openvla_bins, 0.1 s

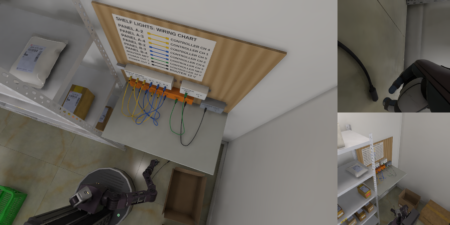R -120 521 1868, 68 7 73, -18 -95 25, 2, tips 13 28 103, 14 50 103, 5 36 61, -8 34 54, -18 33 49. Base. Camera 1977, 1 -33 -94

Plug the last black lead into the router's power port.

128 130 134 127 128 128 37 128 128 128 128 128 128 128 128 128 128 128 128 128 128 128 128 128 128
